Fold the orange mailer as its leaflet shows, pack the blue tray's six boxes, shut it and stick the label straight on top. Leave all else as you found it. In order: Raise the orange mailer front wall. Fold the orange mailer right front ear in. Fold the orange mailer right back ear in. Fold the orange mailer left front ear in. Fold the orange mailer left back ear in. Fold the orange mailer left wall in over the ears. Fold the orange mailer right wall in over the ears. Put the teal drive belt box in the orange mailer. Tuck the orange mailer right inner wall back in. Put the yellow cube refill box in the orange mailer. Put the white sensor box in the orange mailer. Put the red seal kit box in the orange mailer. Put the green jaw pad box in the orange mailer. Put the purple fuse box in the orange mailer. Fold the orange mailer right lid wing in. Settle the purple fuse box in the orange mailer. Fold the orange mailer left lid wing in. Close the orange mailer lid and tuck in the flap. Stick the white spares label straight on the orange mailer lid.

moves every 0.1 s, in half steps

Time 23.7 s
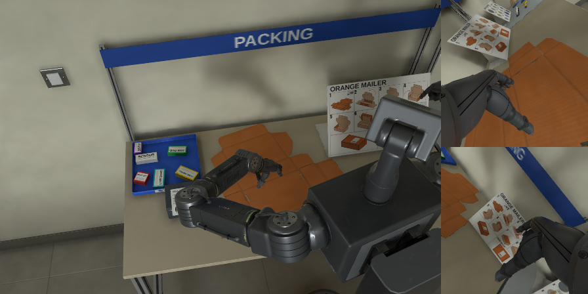C549 R662732489500600500461500592061t513489603i513589604m505537562r491534555l482533550e703722409 L532805472500600500416500446081t513510603i518411604m503410605r489410602l476412586e470739404

hold
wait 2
R502506496
R508520493497504499500
R517544490494506497500e499520482
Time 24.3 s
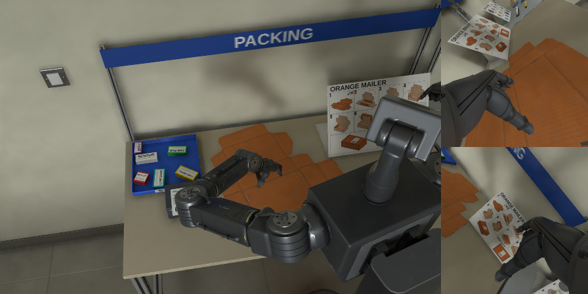C549 R662733488500600499461500592061t513489603i513589604m505537562r491534555l482533550e703722408 L532805472500600500416500446081t513510603i518411604m503410605r489410602l476412586e470739404

R524568486491510496500e497528474
R529594478488512495500e491542466
R527618468486512496500e487548454
R520640456482512497500e481560448
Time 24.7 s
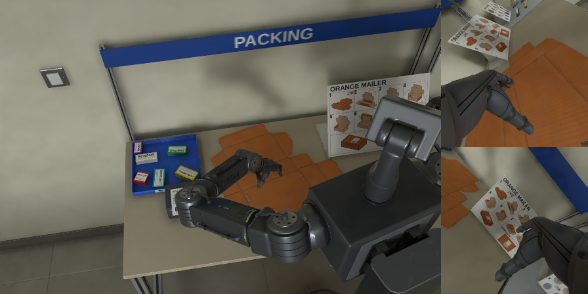C549 R667749485502600492467508594061t513489603i513589604m505537562r491534555l482533550e702729402 L532805472500600500416500446081t513510603i518411604m503410605r489410602l476412586e470739404

R508658442480510498500e475570441 L500500496
R486672429478506501500e465578440
R456682417478502506500e453586435
R420682407478496510500e440592433
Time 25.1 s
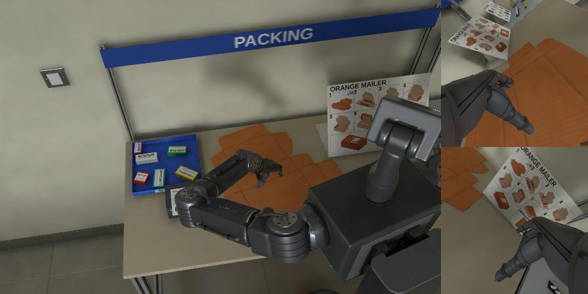C549 R666779474501598479472520594061t513489603i513589604m505537562r491534555l482533550e696742391 L532805472500600500416500446081t513510603i518411604m503410605r489410602l476412586e470739404

R381674400481492516500e427596434
R342656396484486521500e414596439
R305630396490480527500e402594444
R273594401496476533500e392590450
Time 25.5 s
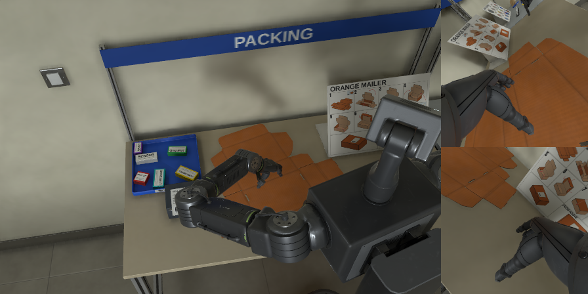C549 R641808456492595469462526589061t513489603i513589604m505537562r491534555l482533550e681759380 L532805472500600500416500446081t513510603i518411604m503410605r489410602l476412586e470739404

R252554409503474537500e383582457
R252520425513474534500e377572463
R287498453525476520500e382558472
R337484482536482502500e395544478
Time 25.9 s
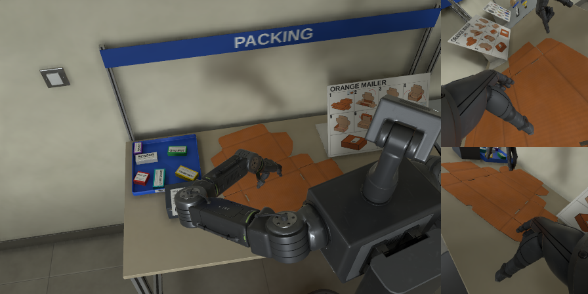C549 R598815443480594473445512583061t513489603i513589604m505537562r491534555l482533550e660773373 L532805472500600500416500446081t513510603i518411604m503410605r489410602l476412586e470739404

R379476503542490492500e410532485
R403466513542494489500e421522488
R417458516541496490500e430518492
R430454515537496492500
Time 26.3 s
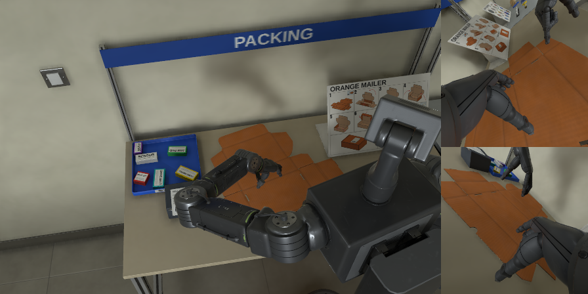C549 R579810445487599496441495581061t513489603i513589604m505537562r491534555l482533550e645777371 L532805472500600500416500446081t513510603i518411604m503410605r489410602l476412586e470739404

R444456514532498495500
R459462510524500498500
R474472506516500500500
R488484503509500499500
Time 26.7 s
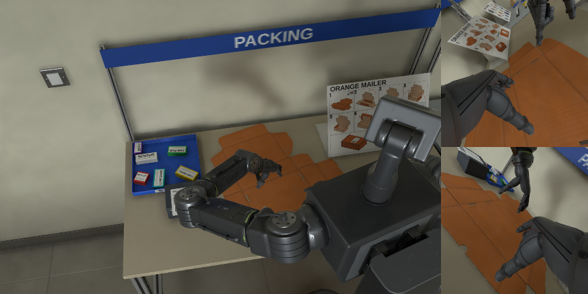C549 R570803448490599512440484578061t513489603i513589604m505537562r491534555l482533550e637779369 L532805472500600500416500446081t513510603i518411604m503410605r489410602l476412586e470739404

hold
R500498500
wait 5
R503498498
hold
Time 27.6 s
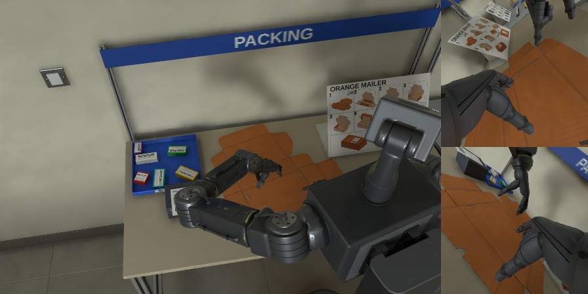C549 R569802448490599514440483578061t513489603i513589604m505537562r491534555l482533550e636779369 L532805472500600500416500446081t513510603i518411604m503410605r489410602l476412586e470739404

hold
R502500496
hold
hold
R503510498t500502501i500498501e516502507 L502534499
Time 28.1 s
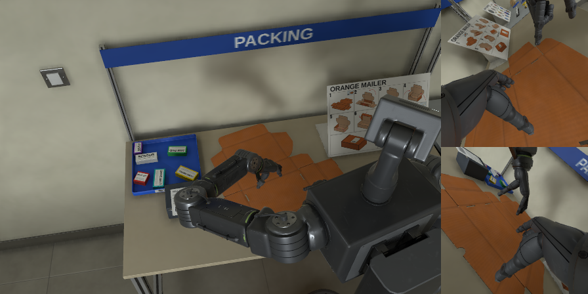C549 R570802448490599514440483578061t513489603i513589604m505537562r491534555l482533550e636778369 L532805472500600500416500446081t513510603i518411604m503410605r489410602l476412586e470739404

R504520495i500495502e526502513 L503570501
R506528494t500505501i500496501e531502514 L503598501
R506528494t500511503i500491503m500500499r500500499l500500499e530500512 L501596502
R506528494t500503500i500498500m501500500r501500500l501500500e529500513 L500576500
